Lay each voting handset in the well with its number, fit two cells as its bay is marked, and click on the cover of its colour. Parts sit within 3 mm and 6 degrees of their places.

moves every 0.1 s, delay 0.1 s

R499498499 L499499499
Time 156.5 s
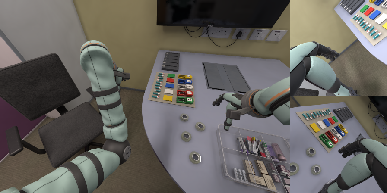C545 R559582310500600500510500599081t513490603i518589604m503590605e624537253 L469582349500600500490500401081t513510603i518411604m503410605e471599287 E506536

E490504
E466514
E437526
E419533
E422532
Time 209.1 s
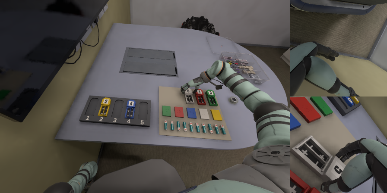C555 R570640361500600499400500499055t513506605i518573605m504573605e606584294 L421717219465505406479402503081t513510603i518411604m503410605e433624238 E483546

Rt500503500i500497500m500497500
Rt500508500i500492500m500492500
Rt500512500i500488500m500488500
R499499499t500504500i500498500m500499500
Rt501512498i499494499m500498499
Rt502524495i499488497m500495498
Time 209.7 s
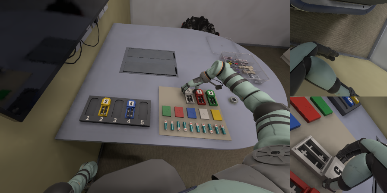C555 R570640361500600500400500499043t513511605i518566606m504567605e605584294 L421717219465505406479402503081t513510603i518411604m503410605e433624238 E483546

Rt502529493i499483497m500491498
Rt502527493i500482496
Rt502530492i500479496m500488498
Ri500479495
hold
R500498499t502530491
hold
R500497499
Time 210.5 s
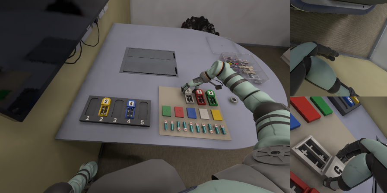C555 R570640361500600500400500499040t513513605i518565605m504566605e605584294 L421717219465505406479402503081t513510603i518411604m503410605e433624238 E483546

R499495499
R499491499
R499485498
R496478497
R492474495
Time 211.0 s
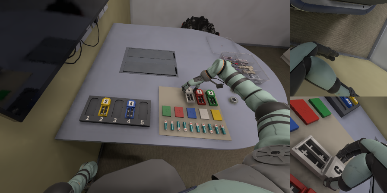C555 R570637361500600500400500499040t512513604i518565605m504566605e606582293 L421717218465505406479402503081t513510603i518411604m503410605e433624238 E483546

R482481491500501501500e502501496
R471489488
R464495485501501502500
R461498483
R460498483500501502500
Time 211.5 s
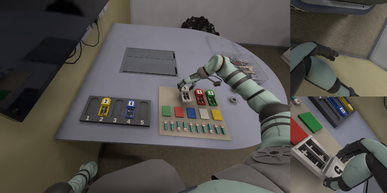C555 R558629356499600501400499501040t512513604i518565605m504566605e608583291 L421717219465505406479402503081t513510603i518411604m503410605e433624238 E483546

R460498483
R460499483500501502500
R460498483501501502500
R461498483501501502500e486516502
R460498483
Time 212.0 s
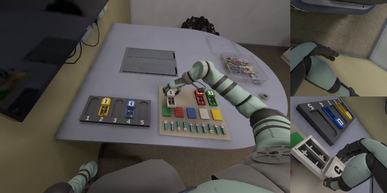C555 R536629347496600501400496503040t512513604i518565605m504566605e604590291 L421717219465505406479402503081t513510603i518411604m503410605e433624238 E483546

R460498483500501502500
R460498483
R460498483501501502500
R461499483
R465503485500501501500
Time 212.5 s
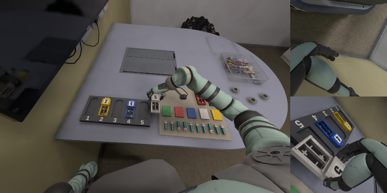C555 R514629339494600502400494504040t512513604i518565605m504566605e595597293 L421717219465505406479402503081t513510603i518411604m503410605e434624238 E483546

R471506488500501501500
R482509492
R492509495501500501500
R498505497
hold
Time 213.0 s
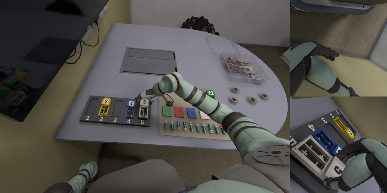C555 R502633334493600503400492505040t512513604i518565605m504566605e588603293 L421717219465505406479402503081t513510603i518411604m503410605e434624238 E483546

R500499499
hold
Rt504530491
hold
hold
R501499500
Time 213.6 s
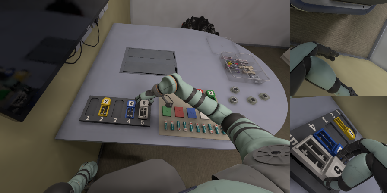C555 R501634333492600503400492505040t513513604i518565605m504566605e588603293 L421717219465505406479402503081t513510603i518411604m503410605e434624238 E483546

hold
R500498499
hold
hold
R499499499502500500500
R498499499504499499500
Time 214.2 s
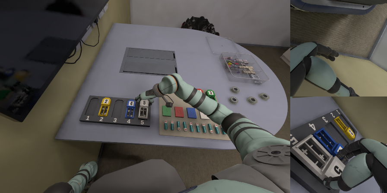C555 R502634334492600503400492505040t514513604i518565605m504566605e588603293 L421717219465505406479402503081t513510603i518411604m503410605e434624238 E483546

R498500499
R500501499501500500500
R501502498t501530491
R502502497500500500500
R500502498498500497500
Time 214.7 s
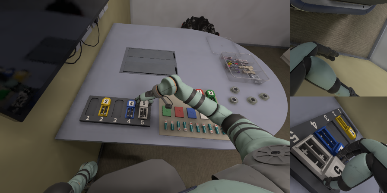C555 R501635333493600506400493505040t514513604i518565605m504566605e588604292 L421717219465505406479402503081t513510603i518411604m503410605e434624238 E483546

R498503499496500494500
R498504500497500495500
R499504501498500497500
R500501500499500498500
R500499499
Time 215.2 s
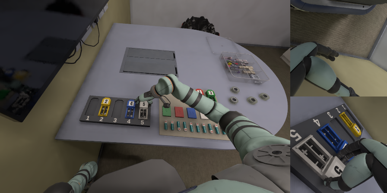C555 R501638333500600502400500505040t513513604i518565605m503566605e586603295 L421717218465505406479402503081t513510603i518411604m503410605e434624238 E483546

hold
hold
Rt501523495i499485497m500491498
Rt500508499i500495499m500497499
R500499499t500499500i500501500m500501500
Rt500499500i500501500
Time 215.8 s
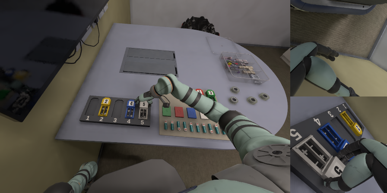C555 R501638334500600501400500505042t513512605i518566605m503566605e585603295 L421717219465505406479402503081t513510603i518411604m503410605e434624238 E483546

Rt500499500i500502500m500502500
Rt500499500i500502500m500502500
Rt500494500i500506500m500506500
Rt500493500i500506500
Rt500496500i500503500m500503500
hold
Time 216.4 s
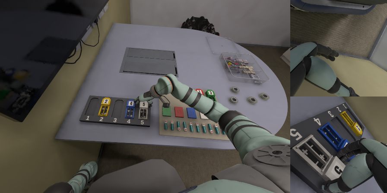C555 R501638334500600501400500505055t513505605i518573605m503572605e585603295 L421717219465505406479402503081t513510603i518411604m503410605e434624238 E483546

Rt500501500
hold
hold
hold
Rm500501500
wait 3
R499497499
R499493499m500502499
R501487499m500501500
R507482501
R515481504m500499500
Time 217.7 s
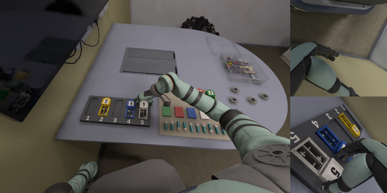C555 R502635334500600502400500505055t513506605i518573605m503574605e586602296 L421717219465505406479402503081t513510603i518411604m503410605e434624238 E483546

R527487508m500499500
R538495511
R546498512499499500500
R549499513
R549499514
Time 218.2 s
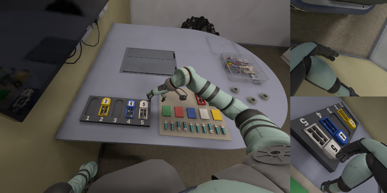C555 R521631339500600501400500504055t513506605i518573605m503573605e597595294 L421717219465505406479402503081t513510603i518411604m503410605e434624238 E483546

R549499515
R548499514500499500500
R549499514
R549498514
R549498514e509488497
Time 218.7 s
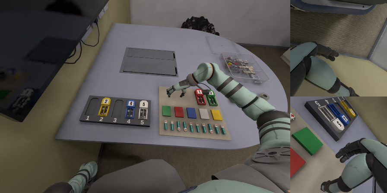C555 R548631348499600501400499503055t513506605i518573605m503573605e608587288 L421717219465505406479402503081t513510603i518411604m503410605e433624238 E483546

R548499514500499499500e506489499
R548499513e505488502
R548498514
R547499513499500499500
R541502511
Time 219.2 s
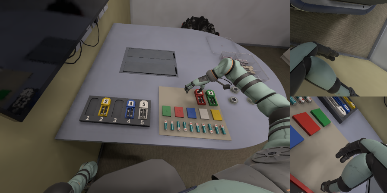C555 R575631356499600500400499502054t513506605i518573605m503573605e612580287 L421717219465505406479402503081t513510603i518411604m503410605e433624238 E483546

R532505509
R519508505
R508508501
R502504500501499499500
R500501499
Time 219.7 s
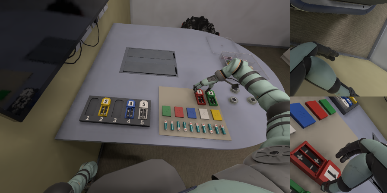C555 R587635359499600500400499502054t513506605i518573605m503573605e611578291 L421717218465505406479402503081t513510603i518411604m503410605e433624238 E483546

hold
hold
hold
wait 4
R499503499
R499507499
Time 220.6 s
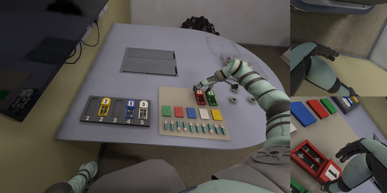C555 R587636360500600500400500501054t513506605i518573605m503573605e610578291 L421717219465505406479402503081t513510603i518411604m503410605e433624238 E483546

R499508499
R500506498
hold
R499499499
hold
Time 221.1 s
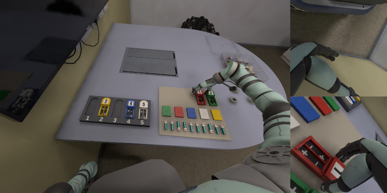C555 R587640360500600500400500501054t513506605i518573605m503573605e609580291 L421717219465505406479402503081t513510603i518411604m503410605e433624238 E483546

hold
Rt500502500i500497500m500497500
Rt500508500i500491500m500492500
Rt500512500i500488500m500489500
Rt500503500i500498500m500499500
Rt501512498i499494499m500498499
Rt502523495i499487497m500494498
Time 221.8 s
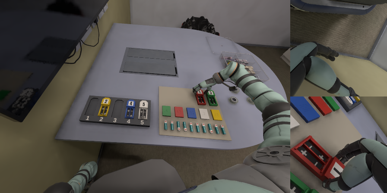C555 R587640360500600500400500501043t513510605i518566606m503566606e609580292 L421717219465505406479402503081t513510603i518411604m503410605e433624238 E483546

Rt502529492i499481496m500490497
Rt502527493
Rt502529492i500479495m501488497
hold
hold
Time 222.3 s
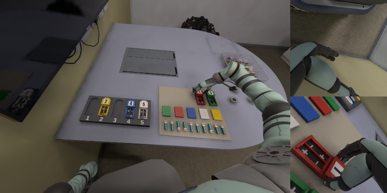C555 R587640360500600500400500501040t513513604i517566605m503566605e609580292 L421717219465505406479402503081t513510603i518411604m503410605e433624238 E483546

hold
hold
hold
R499495499
R499489498
R499483498
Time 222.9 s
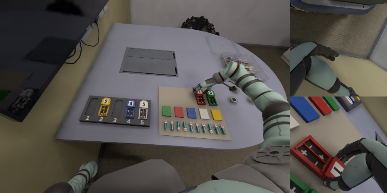C555 R587639360500600500400500501040t513513605i518565605m504566605e609580291 L421717218465505406479402503081t513510603i518411604m503410605e433624238 E483546

R497476498
R492471498500501500500
R479477496
R466488494500500501500e499506498
R459495494e495513499
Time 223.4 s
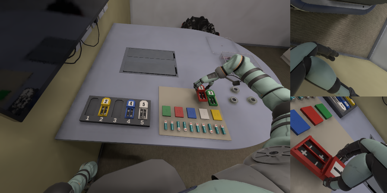C555 R583628359500600500400500502040t513513605i518565605m504566605e612576290 L421717219465505406479402503081t513510603i518411604m503410605e433624238 E483546

R456497493
R455498492500501501500
R454498492
R454498493501500502500
R455498493
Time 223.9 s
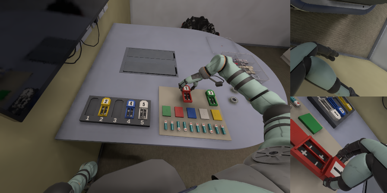C555 R559627355499600500400499503040t513513605i518565605m504566605e609582290 L421717219465505406479402503081t513510603i518411604m503410605e433624238 E483546

R455498493
R454498492500501501500
R454498492
R455498493e478515510
R455498493501500501500
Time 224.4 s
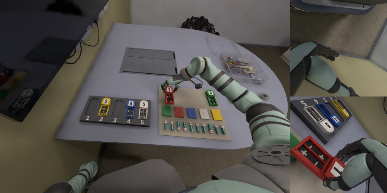C555 R534628352498600501400498503040t513513605i518565605m504566605e601588295 L421717219465505406479402503081t513510603i518411604m503410605e433624238 E483546

R454498492
R455498492501501501500
R454498493501501502500
R455498493
R455498492
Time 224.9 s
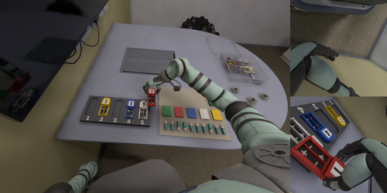C555 R509628349496600502400496504040t513513605i518565605m504566605e587595302 L421717219465505406479402503081t513510603i518411604m503410605e434624238 E483546

R455498492
R455498493500500501500
R455498493
R455498492501501501500
R455498492
